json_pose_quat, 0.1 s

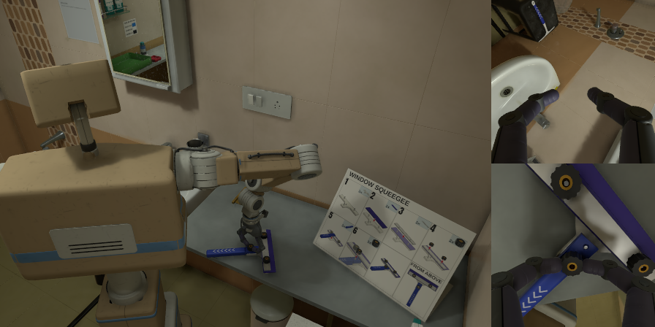R 154 -418 23, 0 0 -100, -78 -62 0, 20, tips 0 -20 129, 0 17 130. L 452 286 271, 86 9 -51, 42 46 78, 35, tips 0 26 146, 0 -25 146. Base. Camera -799 -300 1076, 82 -9 -57, -11 -99 -1
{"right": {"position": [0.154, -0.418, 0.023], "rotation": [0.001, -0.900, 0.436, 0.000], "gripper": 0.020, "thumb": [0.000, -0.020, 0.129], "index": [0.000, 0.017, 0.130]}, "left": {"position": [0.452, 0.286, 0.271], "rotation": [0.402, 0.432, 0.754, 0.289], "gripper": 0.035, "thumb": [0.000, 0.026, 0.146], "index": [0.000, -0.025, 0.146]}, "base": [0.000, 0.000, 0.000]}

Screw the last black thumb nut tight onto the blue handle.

{"right": {"position": [0.153, -0.418, 0.022], "rotation": [0.000, -0.779, 0.627, 0.001], "gripper": 0.005, "thumb": [0.000, -0.017, 0.128], "index": [0.000, 0.012, 0.128]}, "left": {"rotation": [0.402, 0.432, 0.754, 0.288], "index": [0.000, -0.026, 0.146]}}
